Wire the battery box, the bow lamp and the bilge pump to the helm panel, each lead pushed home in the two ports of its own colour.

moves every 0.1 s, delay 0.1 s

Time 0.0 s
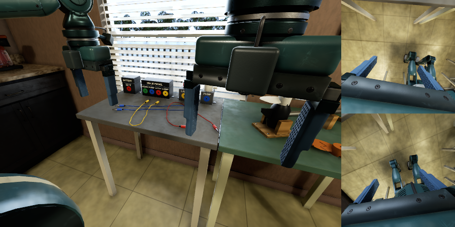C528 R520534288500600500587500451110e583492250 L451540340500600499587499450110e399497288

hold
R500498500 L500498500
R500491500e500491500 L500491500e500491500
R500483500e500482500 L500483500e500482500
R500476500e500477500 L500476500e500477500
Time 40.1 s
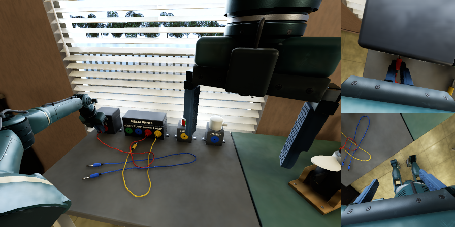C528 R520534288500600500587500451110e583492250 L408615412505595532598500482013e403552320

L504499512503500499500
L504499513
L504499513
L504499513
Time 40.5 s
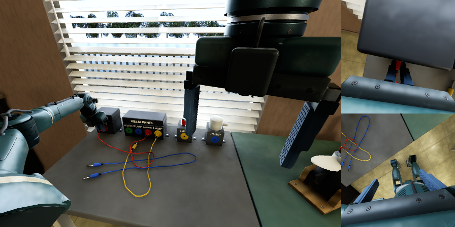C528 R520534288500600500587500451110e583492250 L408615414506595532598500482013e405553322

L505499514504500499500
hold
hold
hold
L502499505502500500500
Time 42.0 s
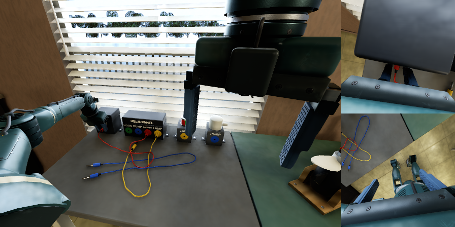C528 R520534288500600500587500451110e583492250 L408615414505595532598500482031e406553322

hold
L499499500
L499492497500501500500
L501484493
L509479486500502500500
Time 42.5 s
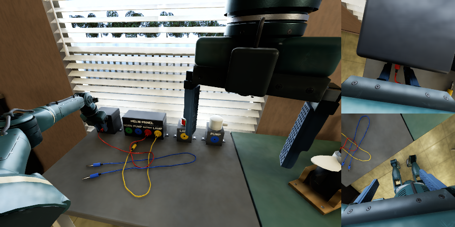C528 R520534288500600500587500451110e583492250 L408614414506595532598500482032e405552321

L520479479501503499500
L534488475501504500500
L544500474500504500500
L549508474500504500500
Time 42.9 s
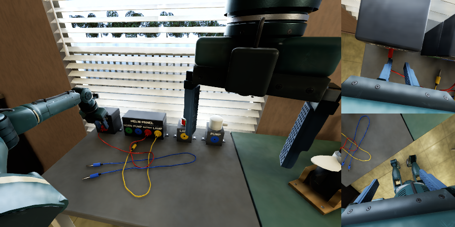C528 R520534288500600500587500451110e583492250 L416606406507594533598500478032e397549314

L547512474500503499500
L543517476500504499500
L537522480500504499500
L528522485500503500500
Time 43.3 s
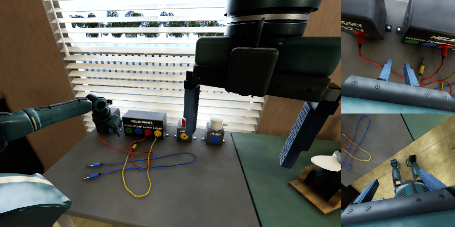C528 R520534288500600500587500451110e583492250 L437612394509594533596500472032e394550311

L518517490500502500500
L509509495
hold
hold
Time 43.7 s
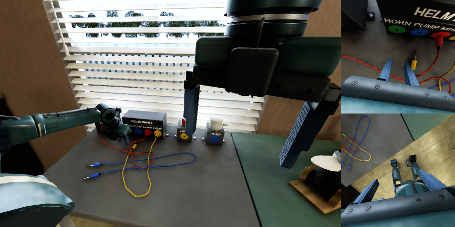C528 R520534288500600500587500451110e583492250 L444618390510594532595500470032e395551312

hold
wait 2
L499500501
hold
hold
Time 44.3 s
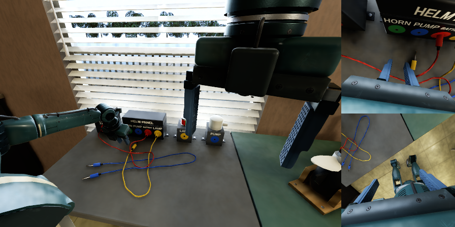C528 R520534288500600500587500451110e583492250 L443618390510594532595500470032e395551312

hold
L507500499
L514500498e504498505
L520500496500499500500
L522501495
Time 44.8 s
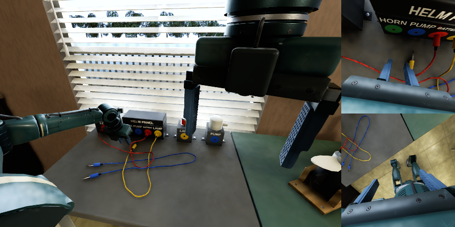C528 R520534288500600500587500451110e583492250 L447618390510594532595500470032e396551314

L521506495500499500500
L515509498
L508512499
L502512500
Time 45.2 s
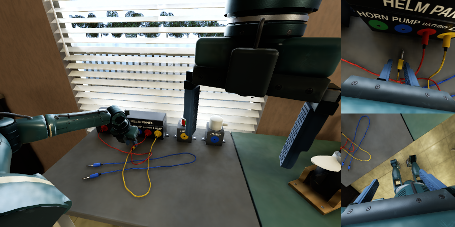C528 R520534288500600500587500451110e583492250 L455621388510594533596500471032e399552316

L500508500
L500503500
hold
L499500500500500500468
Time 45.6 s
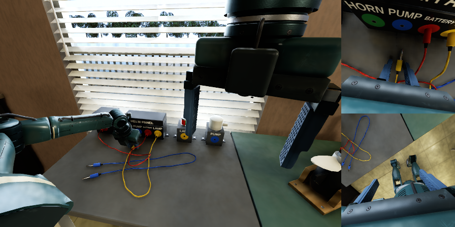C528 R520534288500600500587500451110e583492250 L455624388510594533596500471032e399553316

hold
L500500500
hold
hold
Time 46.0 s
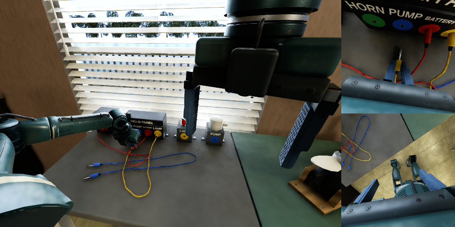C528 R520534288500600500587500451110e583492250 L454624388510594533596500472013e399553316

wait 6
L501501500
hold
hold
hold
L501492499
L502482499500499500500
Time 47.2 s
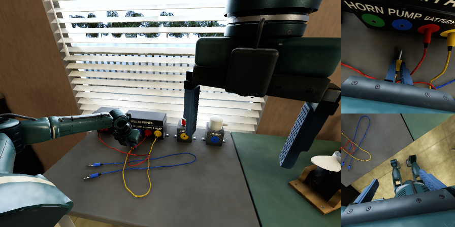C528 R520534288500600500587500451110e583492250 L455624388510594533596500471013e399553317

L503471500
L506466499500499500500
L515466498500498500500
L527472497
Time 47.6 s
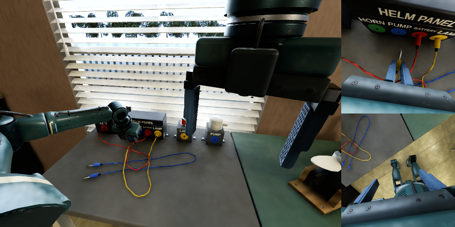C528 R520534288500600500587500451110e583492250 L457611388509594533596500473013e399550317

L541483496500498500500e520496518
L552494494
L556498494500498500500
L556500493
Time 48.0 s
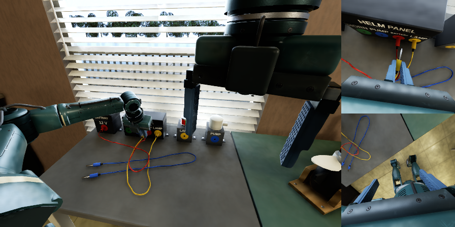C528 R520534288500600500587500451110e583492250 L472605386508594533597500475013e406549323

L555501493500498499500
L555501494
L555502495500498500500
L553504496500498500500
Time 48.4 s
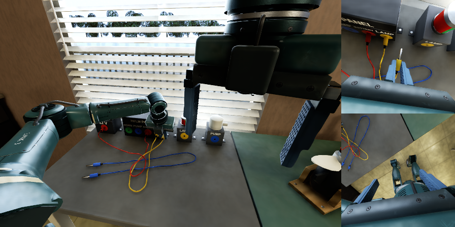C528 R520534288500600500587500451110e583492250 L495605383508594533597500478013e423551332

L542513501501498500500e539503510
L529520506501498499500
L518522509
L511519508500499500500
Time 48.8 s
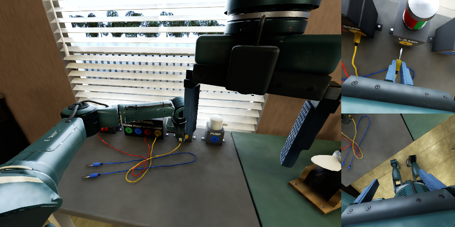C528 R520534288500600500587500451110e583492250 L513610383507594534598500481013e439553336

L505511505
hold
hold
hold
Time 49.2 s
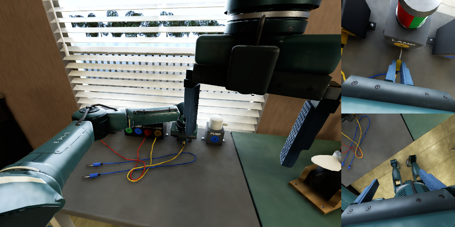C528 R520534288500600500587500451110e583492250 L516615385506594534598500482013e444555337

hold
hold
L500499502
L500499503
L500500504
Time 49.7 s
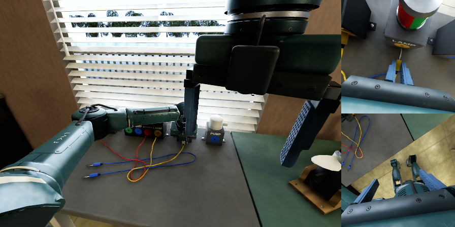C528 R520534288500600500587500451110e583492250 L516615386506594534598500482013e444555337

L500500505
L501500505
L501500505
L501500505
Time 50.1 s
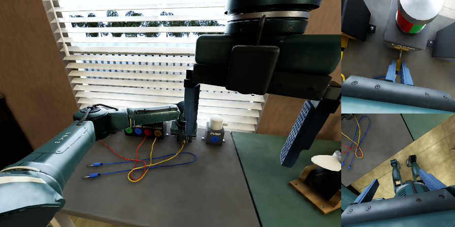C528 R520534288500600500587500451110e583492250 L516615388506594534598500482013e445555337

L501500505
L501500505
L501499505
L501499505
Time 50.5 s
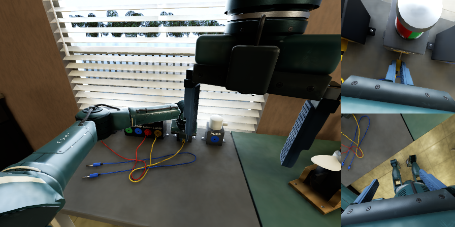C528 R520534288500600500587500451110e583492250 L517615390506594534598500482013e446556337

L501499506501500499500
L501499507
L501499508
L501499508
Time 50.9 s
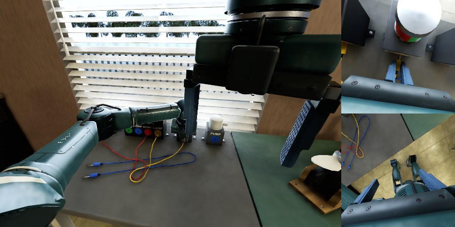C528 R520534288500600500587500451110e583492250 L517615391507594534598500482013e447556337

L501499508502499500500
L501499509
L501499511
L501499512
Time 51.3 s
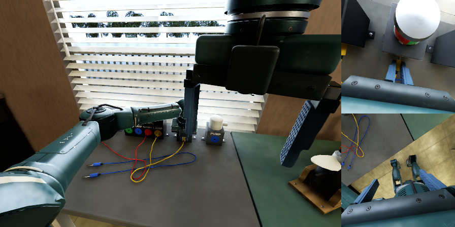C528 R520534288500600500587500451110e583492250 L517615393506594534598500482013e449556337

L501499513
L501498513503500499500
L501498512
L500498510
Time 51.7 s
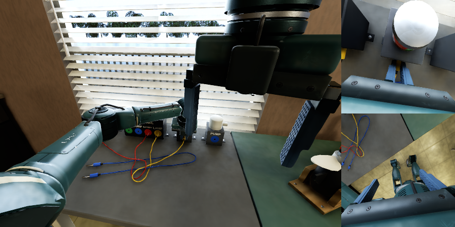C528 R520534288500600500587500451110e583492250 L518615395506594534598500482013e450556337

hold
hold
L500499504502500499500
L500499500500500500500
L500499499
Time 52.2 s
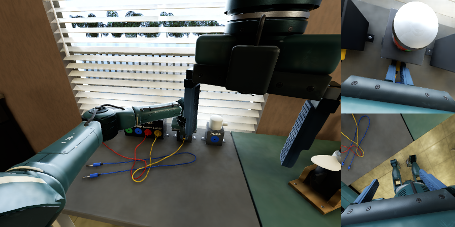C528 R520534288500600500587500451110e583492250 L517615395506594533598500482013e450556337

hold
hold
L501500499500500500519
hold
hold
